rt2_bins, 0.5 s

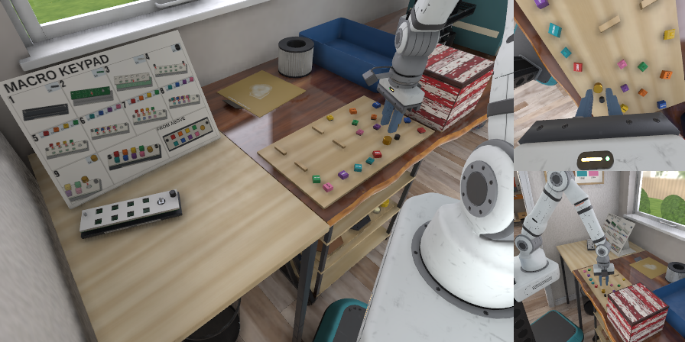R 254 -387 69, 1 -1 -100, 71 -70 1, 24. Base. Camera 202 366 577, 37 -61 -70, -87 -49 -4

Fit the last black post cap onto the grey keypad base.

0 109 107 111 128 128 128 200 128 128 128
